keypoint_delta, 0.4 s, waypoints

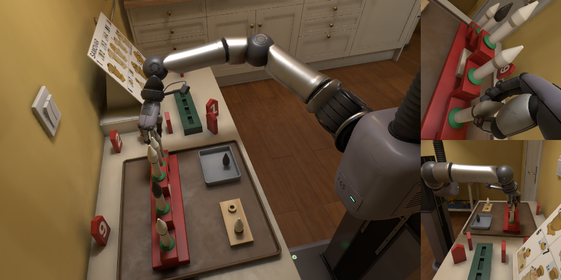R -191 527 577, 1 100 2, -32 2 -95, 16, tips 12 25 104, 20 54 105, 5 54 105, -8 34 53. Base. Camera 666, -4 68 73, 100 6 0

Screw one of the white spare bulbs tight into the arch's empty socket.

R503501499507501470490500527t502512496i498490497m500492497r500500497 B500500500
